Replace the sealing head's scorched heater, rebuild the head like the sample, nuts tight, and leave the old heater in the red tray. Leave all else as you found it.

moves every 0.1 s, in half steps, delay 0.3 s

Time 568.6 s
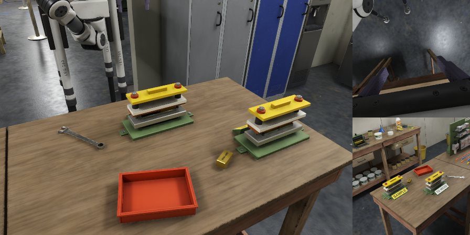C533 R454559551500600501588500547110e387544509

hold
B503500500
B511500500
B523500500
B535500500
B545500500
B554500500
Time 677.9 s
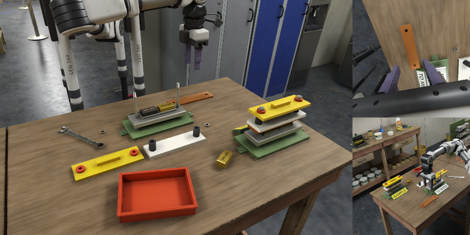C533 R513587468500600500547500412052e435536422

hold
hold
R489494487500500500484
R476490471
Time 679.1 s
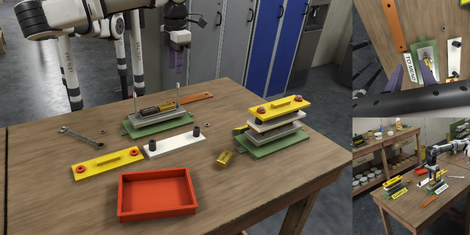C533 R497584447500600501547500412036e413540423

R447550433
R456562445
R473558467
R489544487
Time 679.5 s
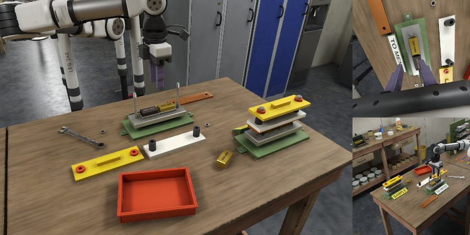C533 R483590431501600501547500412036e395542429

R498524496
hold
hold
hold
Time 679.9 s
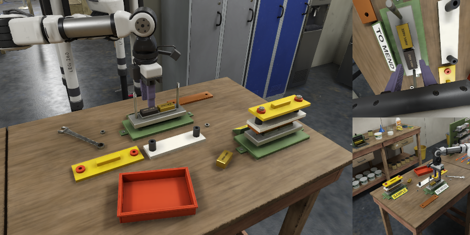C533 R479601425500600501547500412036e389550431

R502514501
R503528502499500502500
R501534503
R499530502
R500518500
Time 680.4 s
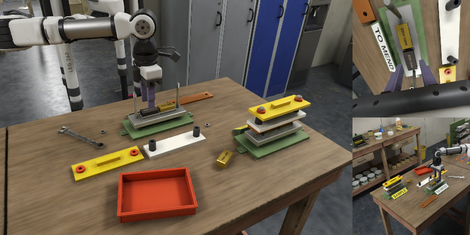C533 R479602425500600500547500412036e389551431

hold
hold
hold
R500500500500500500482
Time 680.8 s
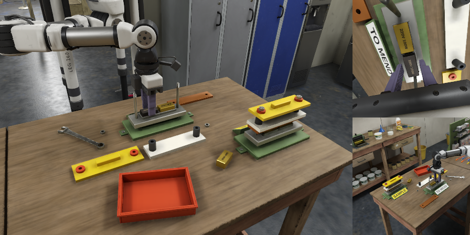C533 R479608425500600500547500412036e389553430

hold
hold
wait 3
R500488500
R499468502
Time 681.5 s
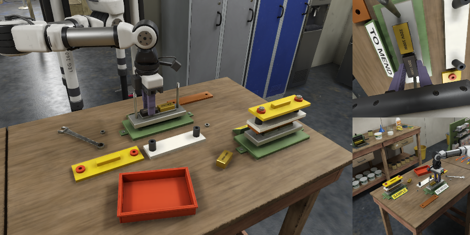C533 R479608425500600500547500412025e389553430

R499436502
R500406500
R501390494500506500500
R503388483500518500500
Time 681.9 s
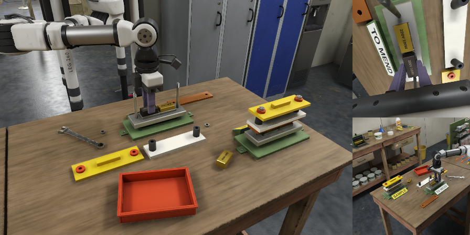C533 R479605425500600500547500412024e389552430

R507406458500532500500
R510436426500544500500
R513472402500550500500
R515502392498552499500
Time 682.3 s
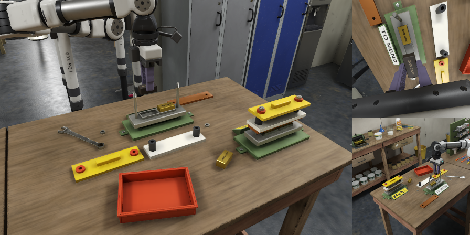C533 R479584423500600500542500409024e391541432

R517524388498552499500
R517538388498552499500
R516550390498552499500
R513556393498552499500
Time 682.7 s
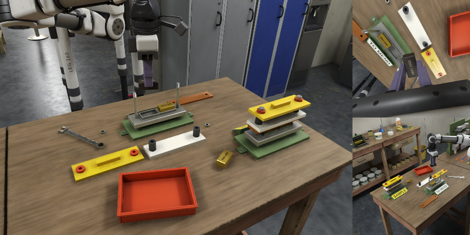C533 R482576405500600500509500400024e397535430

R514562396498552499500
R513566398498552499500
R514570403498552499500
R513574410500552500500
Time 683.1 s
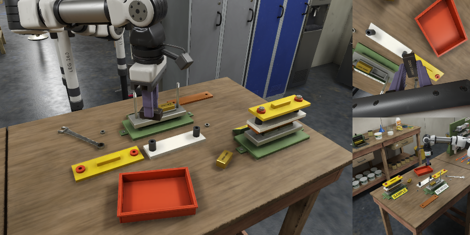C533 R485586382500600501471501404024e406538425

R510568429499544502500
R506556452497534501500
R504536474497520501500
hold
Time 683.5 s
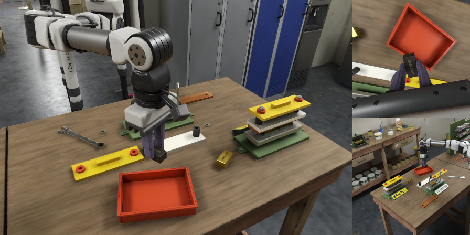C533 R488600362500600501438501421024e419546420

R501504498500502500500
hold
hold
R500512500
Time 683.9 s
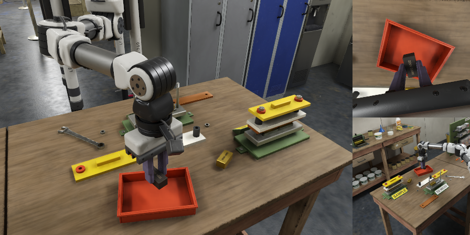C533 R489608356500600500426500433024e424550419

R502528501
R500540500
R500542500
R500532500
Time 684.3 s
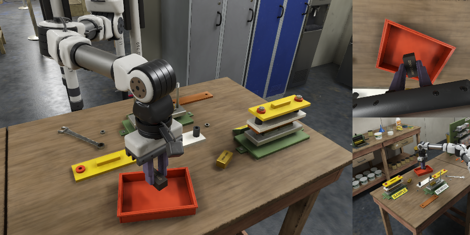C533 R489610356500600500426500433024e424551419

R500518500
R500506500
R500502500
hold
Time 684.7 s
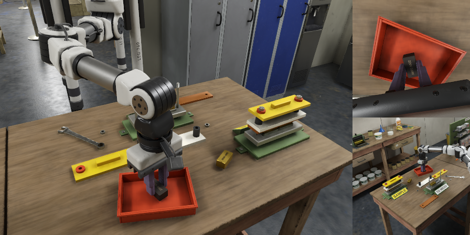C533 R489617356500600500426500433024e424555418

hold
R500502500498500499512
hold
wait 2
R500502500
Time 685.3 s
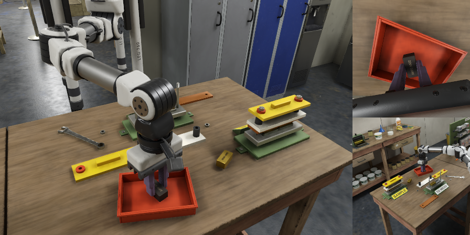C533 R489618356500600500426500433024e424555418

hold
R500492500
R500478500
R509464505500508500500
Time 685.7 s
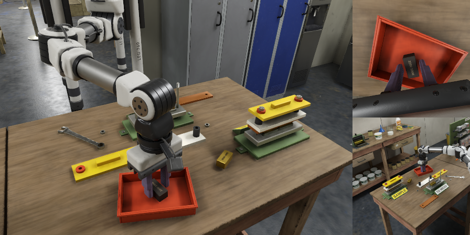C533 R489618356500600499426500433036e424555418

R524454515500524500500
R548454529500542500500
R571462545501560498500
R586476555501570498500
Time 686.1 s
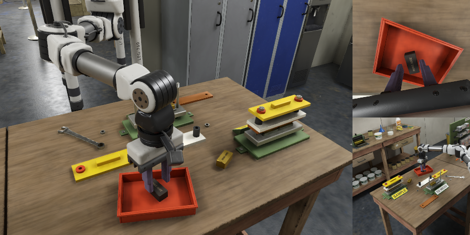C533 R490613356500600499423500436036e424553419

R591488558502574501500
R591496558502574501500e553496502
R591502558501574498500e557502499
R589510557501574498500
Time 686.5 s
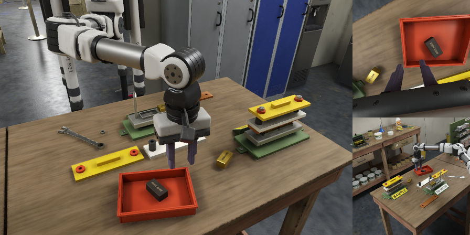C533 R505606366500600499403500475036e430548419

R584518554500574500500
R570524543500566500500
R546526528500548500500
R522520514501530498500
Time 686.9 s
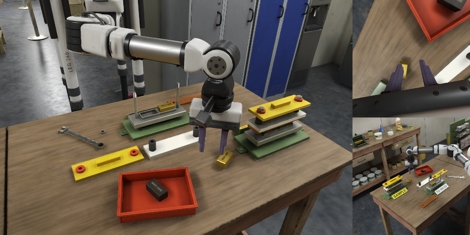C533 R524607378500600500404500527036e442548419

R507510504
hold
hold
R500514500
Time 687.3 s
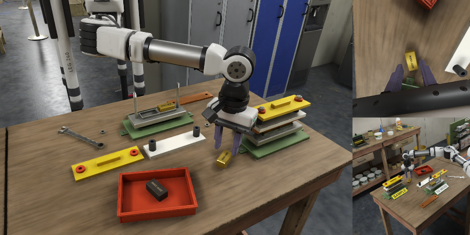C533 R532611383500600500417500556036e450549420

R499528502
R499536502
R499532502
R500520500
hold
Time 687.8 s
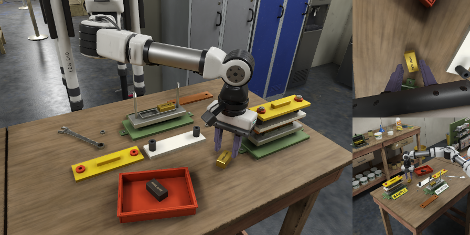C533 R532614383500600500417500555036e449551420

hold
hold
R500500500499500502482
hold
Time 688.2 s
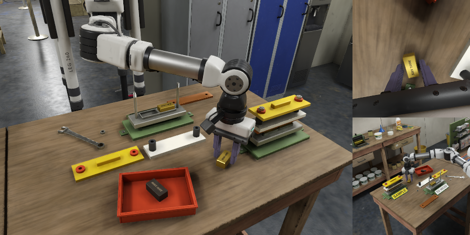C533 R532619384500600500417500555036e449553419

R500500500500500500500
hold
hold
hold
hold
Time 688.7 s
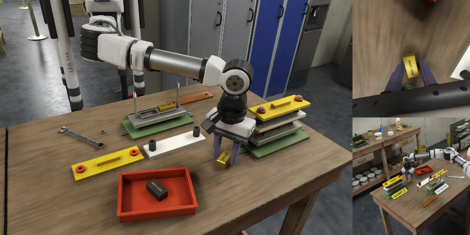C533 R532619383500600500417500555036e450553419

hold
R500496500
R500488500
R491468506500502500500
R477446519500508500500
R456432534500514500500
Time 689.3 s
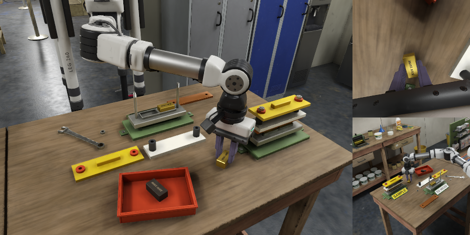C533 R532619384500600500417500555024e449553419

R438430549500518500500
R425436557500520500500
R419444563502520501500
R417452564502522501500
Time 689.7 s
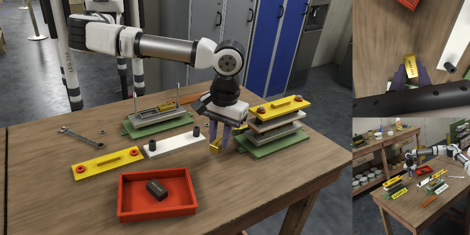C533 R526608388500600500421500561024e443547419

R415458566502522501500
R413464569502522501500
R411472570500522500500e406474534
R411486570500522500500e404502530
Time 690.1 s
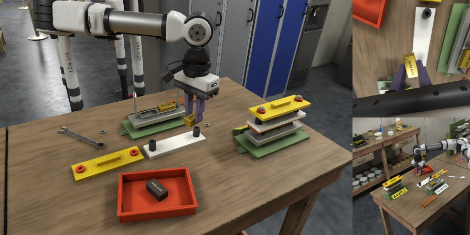C533 R509597401500600499431501572024e424536422

R411500570502520501500e405524529
R420522561502520501500e417524529
R436546548502520501500
R458558531502514501500
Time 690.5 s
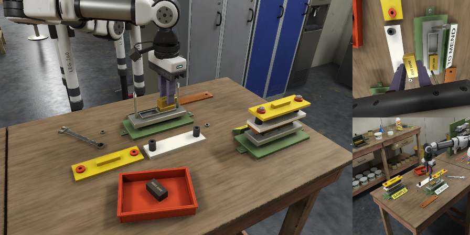C533 R491592416500600499443501582024e404532429

R479554515502508501500
R494536506
R501516503
R500502500
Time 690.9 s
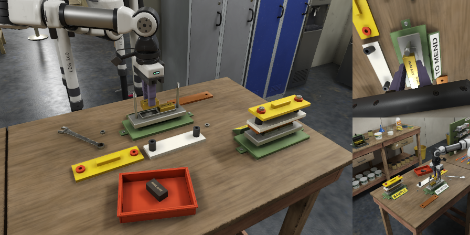C533 R479601424499600500453500588024e390536433

hold
hold
hold
R503502499497500493500
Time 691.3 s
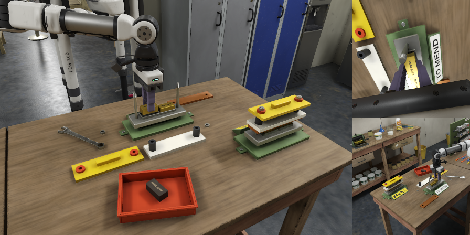C533 R479605425499600500454500589024e390538433

R503504499495498490500
R500506500494498491500
R499506502496500495500
R496504502
R495502501
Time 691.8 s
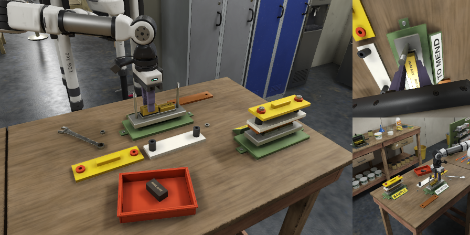C533 R479605425503600498453503588024e388539434

R495502501501500503500
R497500501504500505500
R500500500505500508500
R503500499506500509500
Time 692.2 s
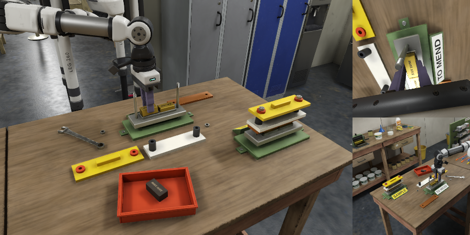C533 R478606425505600496453506588024e386540435

hold
hold
hold
R500504500
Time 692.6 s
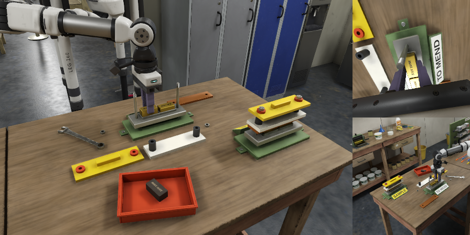C533 R478606425501600499453501588024e388539433

R501508498
R501508498
R500504500
hold
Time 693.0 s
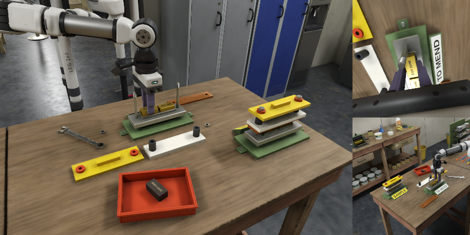C533 R479607425500600500453500588024e389539433

hold
R500502500500500500528
hold
hold
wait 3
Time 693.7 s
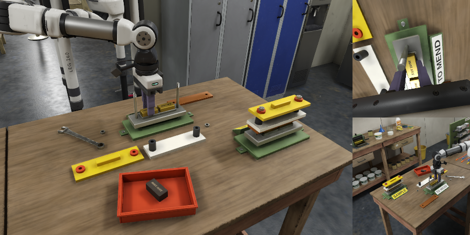C533 R479608425500600500453500588024e389540433

hold
hold
R500492500
R500480500
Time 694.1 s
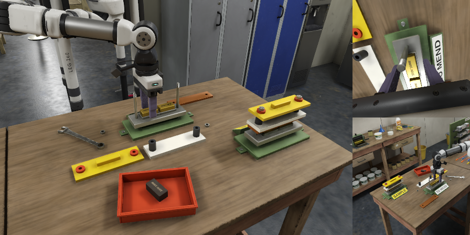C533 R479608425500600500453500588052e389540433

R501458503500486500500
R504432505500464500500e502484504
R511418513499436502500e510486499
R521418527499412502500e520492491
R533432541501396503500e536500480
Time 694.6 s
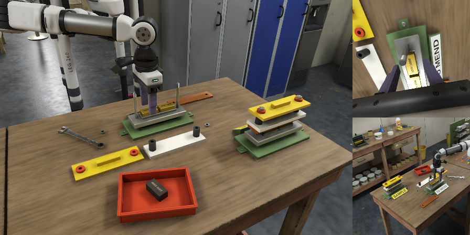C533 R479604425500600500450500587052e389538434

R546452556502390501500
R554478568502390501500
R558502573500390500500
R558522570500390500500
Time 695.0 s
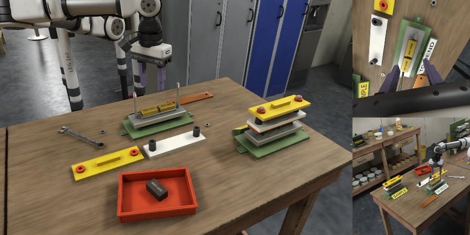C533 R483587430500600500411500545052e393536432

R554534568500390500500e580544465
R554544566500390500500e583548468
R551550562500392500500e579548473
R548556560500392500500e578548480
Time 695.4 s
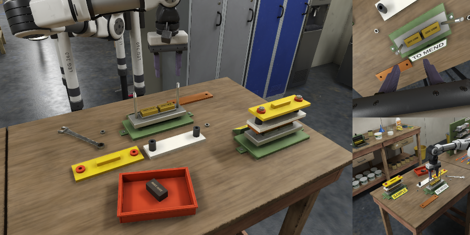C533 R494586444500600500405500468052e407540425

R546562556500392500500e575552485
R541568551500390500500e571550492
R536570545499392502500e561554493
R527564533500406500500e548546499
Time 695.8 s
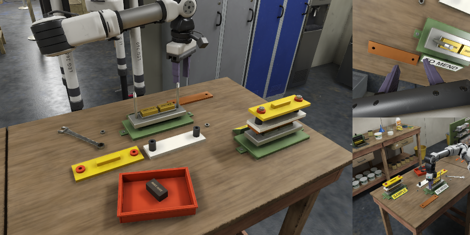C533 R505597458500600500457500410052e424550419

R516552519500432500500
R506534509500460500500
hold
hold
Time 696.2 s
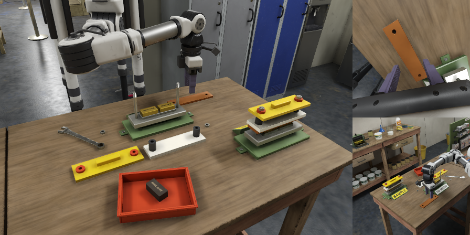C533 R512611467500600500530500405052e438560418

hold
hold
R500512500
R498526499
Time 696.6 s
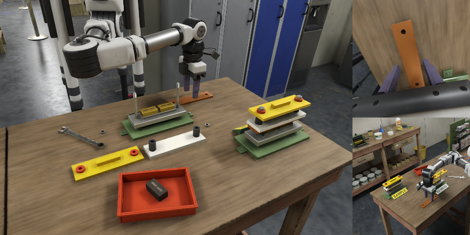C533 R513615468500600500546500411052e439563418

R498532499
R500526500
R499516502
hold
